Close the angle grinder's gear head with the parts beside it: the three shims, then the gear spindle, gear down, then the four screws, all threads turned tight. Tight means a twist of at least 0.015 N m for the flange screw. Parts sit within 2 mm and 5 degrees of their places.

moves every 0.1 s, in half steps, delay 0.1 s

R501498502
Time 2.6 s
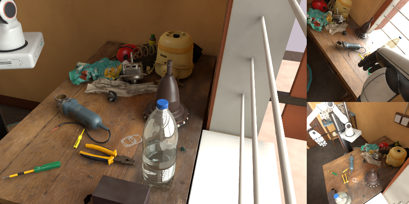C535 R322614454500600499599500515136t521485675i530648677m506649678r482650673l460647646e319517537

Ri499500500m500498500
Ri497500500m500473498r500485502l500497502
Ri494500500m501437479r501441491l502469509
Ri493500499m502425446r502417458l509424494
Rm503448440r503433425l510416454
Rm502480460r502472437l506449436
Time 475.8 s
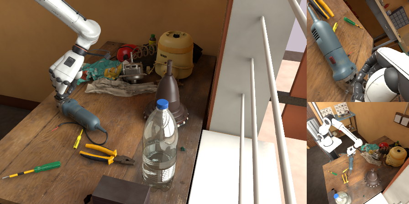C535 R412671507473596511463500407000t524555654i526578656m509562593r486558583l469558575e365542500

R500498500500444500500r500500501
R500498502500434500500
R499498504500430500500i500501500m500500503r500500503l501499503
R497496503500428500500m500500507r499501505l501497504
R498496501500432498500m499500507r499501505l501498504
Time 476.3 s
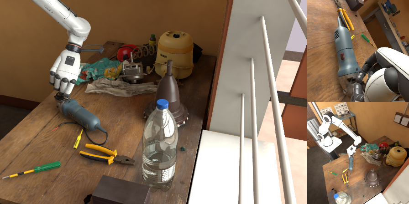C535 R412672507470595495517501402000t524554654i526579656m509562596r486557587l470557578e356535504

R498498500500458498500m499500506r500501504l500498504
R498498500r500500503l500500503
Rm500500503l500500502
Rr500499502l500501502
Rt501502500i500498500
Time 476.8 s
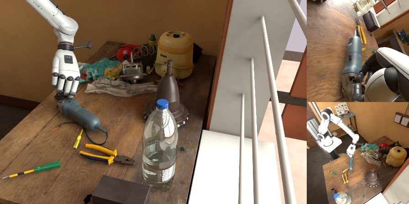C535 R412671507473596488542500409000t524554654i526580656m509561605r486557593l469556584e353533504

R499498498500502500500t500504500i500496500
R499498498500508500500i500495500
R499498496500532498500t500499500i500495500
R499500496500558498500t500501499i500499499m500501500
R499500496500570500500t501504498i501497497m500501497r500501496l501500497
R499500496500570502500t501506497i501496497m500500495r500500496l501501496
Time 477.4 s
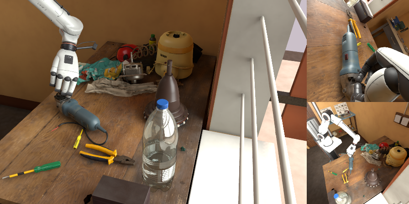C535 R412671507472596497511500401000t524555654i526577657m509562605r486557593l469556584e359537503

R497500493500570502500r500500496
R497498493502566500500t501506497i501495497m500500495r500500496l501501496
R499498496502540500500m500500496r500500496
Rm500500496r500501496l500501497
Rm500500496r500501496l500501497
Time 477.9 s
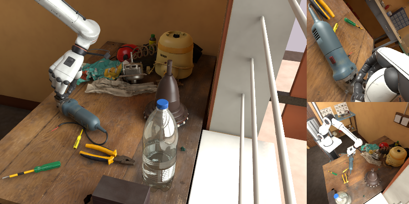C535 R412671507474596511461500408000t524555654i527577657m509562597r486557586l470557578e365542500

R499500498500500500500
Rm500500496r499501496l500501497
hold
Rt501505498i500496498m500501498
R499498498502498500500t500502499i500499499m500500501r500500501l500499501
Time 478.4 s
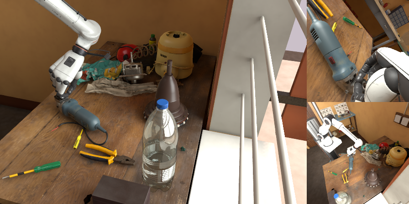C535 R412671507473596511461500408000t524555654i527577656m509562591r486559581l469559574e365542500

R499500498502492500500t500499500i500501500m500500502r501499502
R500500498500468500500t500498500i500501500
R500498500500442500500i500502500r500500501l501500501
R500496502500432500500i500502500m500500503r500500502l501500502
R498496501500430500500m500499507r500498504l501497504
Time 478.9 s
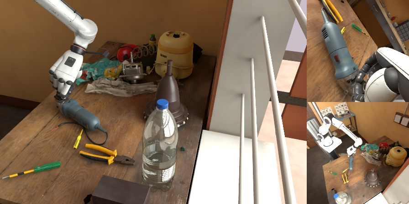C535 R412671507470595503491501400000t524554654i526579656m509562593r487558583l469558575e360539503

R498498501500428498500m500500507r500497504l501498504
R497498503499432498500m500500507r499499503l501498504
R498496501499458498500m500500503r500500503l500500502
R498498500500486498500m499500503r500500503l500500503
Rm499501503r500500503
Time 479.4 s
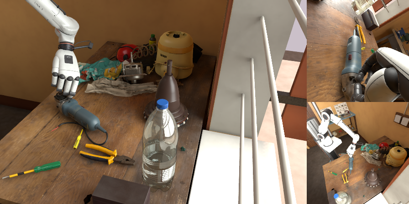C535 R412671507473596488542500409000t524554654i526580657m509561602r486556589l470555581e353533504

Rl500500503
Rr500501502
Rt501502500i500497500m500500501r500502503
R499498498500502500500t501505500i500495500
R499498498500508500500i500495500
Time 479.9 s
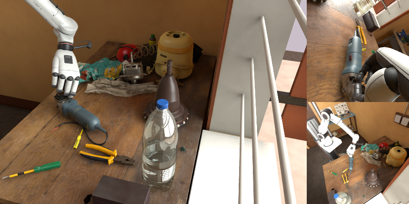C535 R412671507473596488542500409000t524555654i526578657m509562605r486557594l469556584e353533504

R499498496500532500500t500499500i500499500
R499498496500558500500t500501499i500498498m500500499r499500499
R499500494500570500500t501503498i501496497m500500496r499500496l501501497
R499500496500574500500t501506497i501494497m500500495l501501496
R497500495500574500500m500500495r500500496
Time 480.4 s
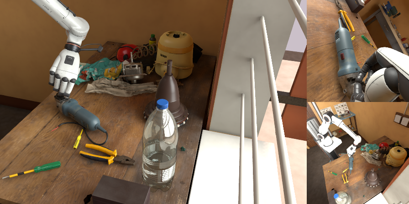C535 R412671507472596502491500400000t524555655i527577656m509562602r486557591l470556582e361539503

R497500493500568500500m500500495r500500496l501501497
R497500495501542502500t501507497m500500496r500501496l501501497
R499500498501514502500m500500496r500501496l501501497
Rm500500496r500501496l500501497
Rm500500496r500501496l500501497
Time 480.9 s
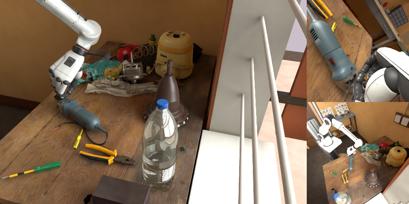C535 R412671507473596511460500408000t524555655i526577657m509562594r486558585l470558577e366543500

Rt501505498i500496498
R499500498500498500500t500502499i500499499m500500501r500500501l501499501
R500500498500492500500t500499500i500501500m500500503r500499503
R500500500502466500500t500498500l500500502
R500498500502442500500t500497500i500502500l500500501
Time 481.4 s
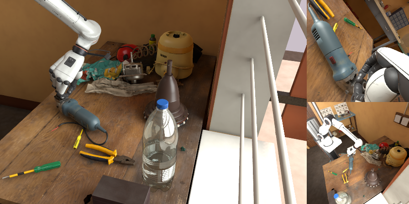C535 R412672507472595509471500404000t524554655i526578657m509562595r486558585l470558577e364542501

R498496501500430498500t501499500i500502500m500500503r500500503l500500502
R500496502500426498500m500500507l501498504
R500498502500424498500m500500507r500498504l501498505
R498498501499430498500m500500506r500500503l501498504
R498498501499456498500r500500503l500500503
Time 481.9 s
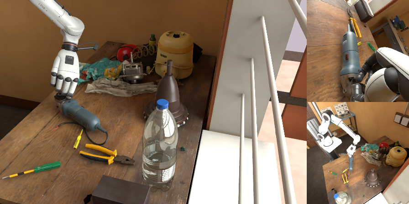C535 R412671507472596490537500407000t524553655i526580657m509561603r486556590l470555582e354533504

Rm500500503r500500503l500500502
Rr500500503
hold
Rt500503500i500497500
R499498498500502500500t500505500i500495500
R499498498500508500500t500505500i500495500
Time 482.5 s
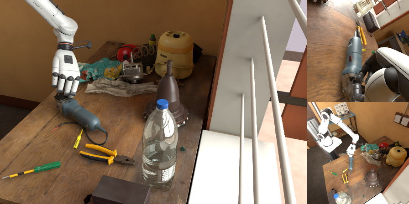C535 R412671507474596488542500409000t524555655i526578657m509561605r486557594l470555584e352533504

R499498498500534500500t500501499i500499499
R497498495500560500500t501503497i501497497m500500498r500500498l500500498
R499500494500570500500t501504496i501495496m500499495r500500496l501500496
R499500494502574500500t501505497r500500496l501501496
R497498495502574500500t501506497m500500495r500500496l501501496
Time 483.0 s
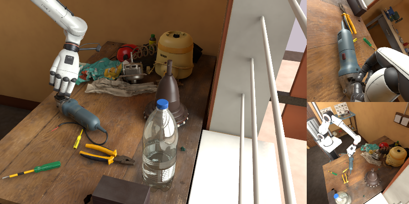C535 R412671507472596500499499400000t524555654i526577656m509561602r486557591l470556581e361539503

R497498495502570500500i501495498m500500495r500500496l501501497
R499498496501544502500m500500495r499500496l500501497
Rm500500496r499501496l500501497
Rm500500496r500501496l500501497
Rm500500496r500501496l500501497
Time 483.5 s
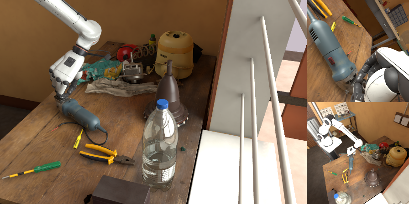C535 R412671507473596512459500409000t524555655i526577657m510561594r486557585l470558576e366543499

Rt501505498i501496498
R499498498500498500500t500502499i500499499m500500501r500500501l500500501
R498500500500492500500t500499500i500501500m500500503r500499503
R500500500500466498500t500498500i500502500
R500498502500440500500i500502500
